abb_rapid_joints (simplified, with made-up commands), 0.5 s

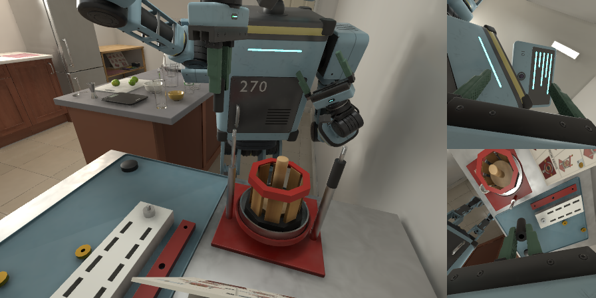R joints 130 37 -94 95 113 -101 3, 447 -191 1238, 0 -1 -100, 83 -56 0, 18. L joints -2 12 -10 140 -32 62 -137, 193 113 1234, -18 -58 79, 57 59 56, 110. Torso joints 502. Base. Camera 850 -213 1337, -86 7 -50, 7 100 3
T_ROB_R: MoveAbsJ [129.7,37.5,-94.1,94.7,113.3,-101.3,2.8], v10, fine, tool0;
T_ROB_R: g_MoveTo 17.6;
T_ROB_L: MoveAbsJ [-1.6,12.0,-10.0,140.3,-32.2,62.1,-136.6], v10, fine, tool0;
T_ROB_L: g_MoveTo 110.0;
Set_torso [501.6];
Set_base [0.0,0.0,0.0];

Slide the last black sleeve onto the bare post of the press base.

T_ROB_R: MoveAbsJ [126.9,34.1,-95.1,97.4,112.0,-96.7,8.1], v100, fine, tool0;
T_ROB_R: g_MoveTo 9.8;
T_ROB_L: MoveAbsJ [-1.8,12.1,-9.9,140.2,-32.1,62.2,-136.6], v10, fine, tool0;
Set_base [-0.1,-0.1,0.0];
